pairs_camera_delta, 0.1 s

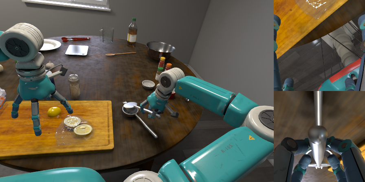R 58 98 698, -29 66 69, -95 -28 -14, 27, tips 0 -14 123, 10 0 122, 0 27 123, -27 0 123. L -277 65 473, -13 81 57, 96 -4 28, 126, tips 0 73 123, 73 0 123, 0 -73 123, -73 0 123. Camera 1487, 13 -81 -57

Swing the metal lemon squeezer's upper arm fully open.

R: position x=+0 y=-36 z=-5 rotation rx=-1.2 ry=-2.6 rz=-3.5 grip=-1 thumb thumb_x=+0 thumb_y=+1 thumb_z=+0 index index_x=+4 index_y=+0 index_z=+1 middle middle_x=+0 middle_y=+0 middle_z=+0 ring ring_x=+0 ring_y=+0 ring_z=+0 | L: position x=+0 y=+0 z=+0
